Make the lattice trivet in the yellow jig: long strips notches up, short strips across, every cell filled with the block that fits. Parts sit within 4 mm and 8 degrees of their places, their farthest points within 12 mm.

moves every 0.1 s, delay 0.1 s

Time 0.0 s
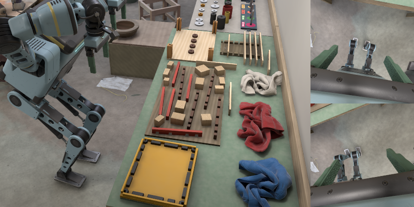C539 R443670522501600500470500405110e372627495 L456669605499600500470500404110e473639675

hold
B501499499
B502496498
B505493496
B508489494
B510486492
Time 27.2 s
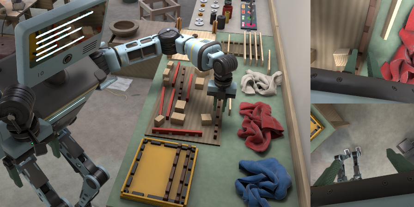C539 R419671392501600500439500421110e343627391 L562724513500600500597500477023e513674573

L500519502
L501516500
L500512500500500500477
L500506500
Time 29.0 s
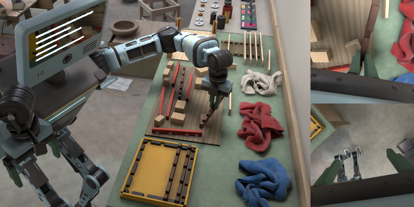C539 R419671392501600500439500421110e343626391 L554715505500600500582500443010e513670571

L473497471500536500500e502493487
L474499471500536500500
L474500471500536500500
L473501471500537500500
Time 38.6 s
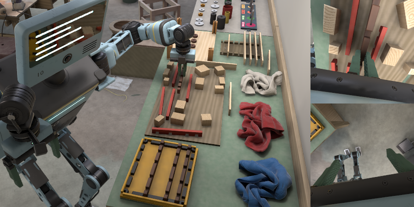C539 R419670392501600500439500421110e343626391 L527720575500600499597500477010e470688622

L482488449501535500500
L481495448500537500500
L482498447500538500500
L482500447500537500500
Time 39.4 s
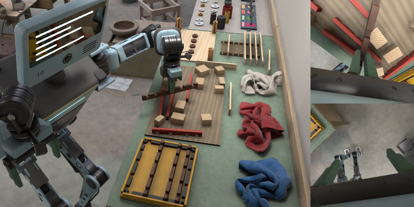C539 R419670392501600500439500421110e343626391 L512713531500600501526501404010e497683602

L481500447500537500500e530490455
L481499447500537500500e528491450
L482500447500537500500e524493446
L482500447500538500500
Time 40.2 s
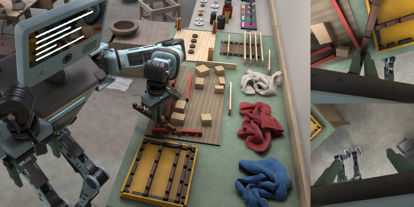C539 R419670392501600500439500421110e343626391 L496713485500600501425501434010e517678556

L482500448500537500500e497489447
L482503447500537500500e493490447
L482506448499537499500e490493450
L484514454499533500500
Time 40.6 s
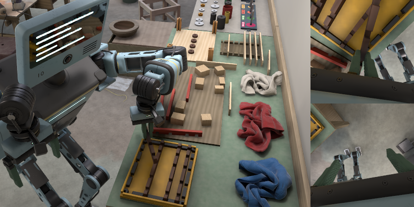C539 R419670392501600500439500421110e343627391 L487714459500600501400500492010e515673527

L487521461500527500500
L493523476500516500500
L498520491499506500500
L500512500
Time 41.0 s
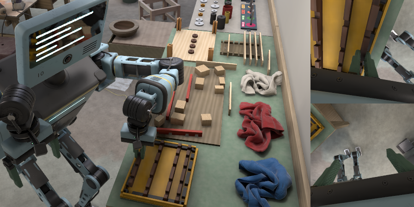C539 R419671392501600500439500421110e343627391 L482722446500600501403500524010e512677516

hold
hold
hold
L501501500501500499500
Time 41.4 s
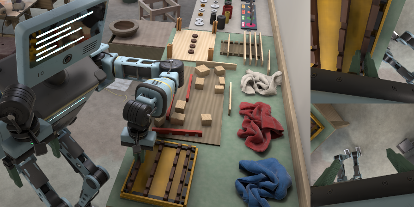C539 R419671392501600500439500421110e343627391 L482725446500600500403500525010e512679516

L501503500
L500505500501501500500
L500507500
L500508500
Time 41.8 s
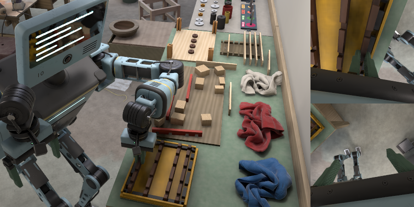C539 R419671392501600500439500421110e343627391 L482726446500600501403500526010e512679515

L500508500
L500507500
L500506500
hold
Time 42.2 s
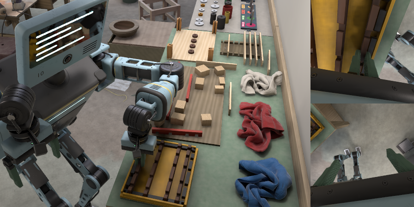C539 R419671392501600500439500421110e343627391 L482730446500600501403500526010e512681515

L500501500
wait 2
L500501500500499500510
L500501500500499500507
hold
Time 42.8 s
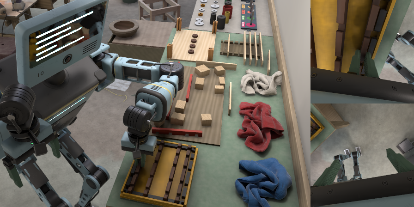C539 R419671392501600500439500421110e343627391 L482730446500600502403500526018e512682515

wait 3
L500496500
L500491500
L500484500
L501479503e500485504
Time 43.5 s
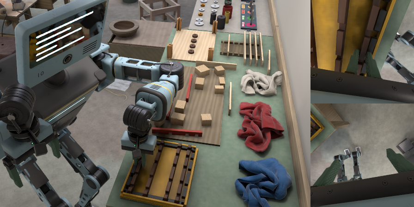C539 R419671392501600500439500421110e343627391 L482728446500600501403500525017e512681515

L504477519
L509479538500499500506
L512486550500498500500
L512493554500497500500
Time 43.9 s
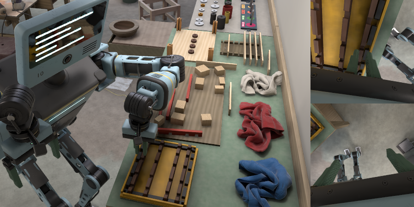C539 R419671392501600500439500421110e343627391 L484719456500600501403500524023e515676528

L512498554500497500500
L513500555500497500500e504504559
L513501555e499502559
L513500556500498500500e494503561
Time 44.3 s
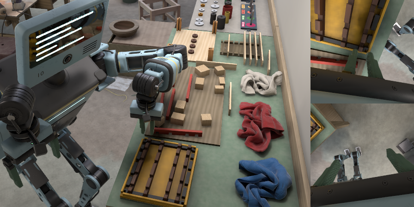C539 R419670392501600500439500421110e343627391 L490717480501600500402501520023e517677553

L512501555501497501500e490506561
L513500554501497501500
L513500555500497500500
L513501554
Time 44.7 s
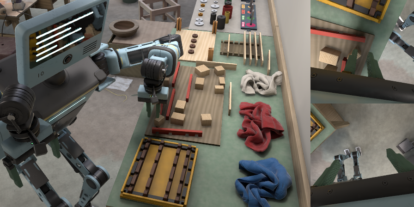C539 R419671392501600500439500421110e343627391 L495718500500600500401500517023e513679573

L512502555500498500500
L512503554501497500500
L512506551501497500500
L511510545
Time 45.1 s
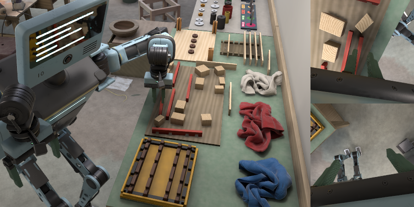C539 R419670392501600500439500421110e343627391 L500718524500600500401500513023e500683599

L508512532500499500500
L504513518
L502508507
L501503502
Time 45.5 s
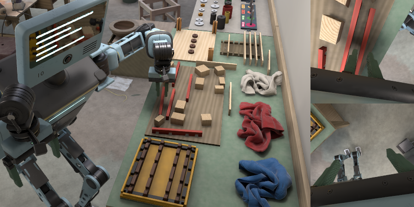C539 R419670392501600500439500421110e343627391 L503723538500600500401500511023e487685612

hold
L500500499500499500500
hold
hold
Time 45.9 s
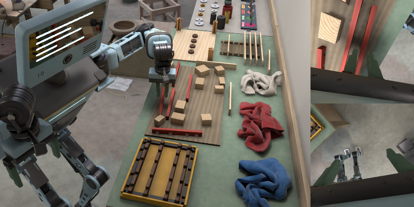C539 R419670392501600500439500421110e343627391 L504724539500600500401500511023e486685612

L499507500
L498514500
L499517500
L500516500
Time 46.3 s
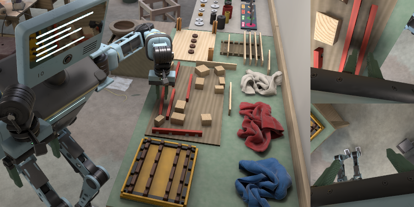C539 R419670392501600500439500421110e343627391 L503728539500600500401500511023e485686613

L500512500
L500507500500501500477
L500503500
L500502500
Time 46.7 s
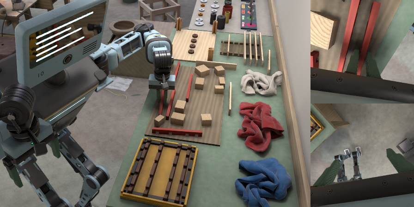C539 R419670392501600500439500421110e343627391 L503732539500600500401500512012e485686613

hold
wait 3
L500496500
L500489500
L500478500
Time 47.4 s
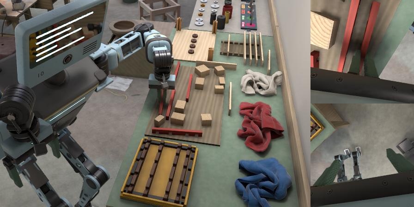C539 R419671392501600500439500421110e343627391 L503730539500600500401500512010e485686613

L499470498500501500500
L498467485500506500500
L498468469500512500500
Re500500499 L497478456501517500500e541490457
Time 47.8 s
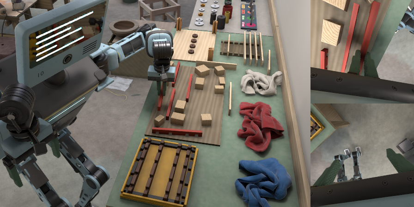C539 R419670392501600500439500421110e343627391 L503718534500600500402500518010e489685610

L497488449501520500500e539487452
L496494446500521500500e536488448
L495498446499522500500e531493448
L496500447499522500500
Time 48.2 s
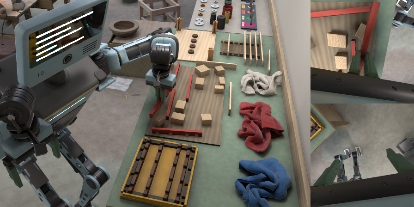C539 R419671392501600500439500421110e343627390 L501713513500600501411499546010e506680589

L497500447500521500500
L497500447500521500500
L496500446499522500500
L496500446499521500500e507491449
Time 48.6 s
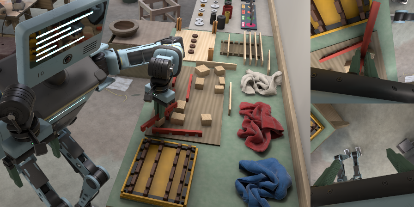C539 R419670392501600500439500421110e343627390 L500713489499600501431499572010e516679565

L496499446499521499500e502485450
L496499447500522499500e499488450
L496499446500522499500e496493449
L497500446499521500500
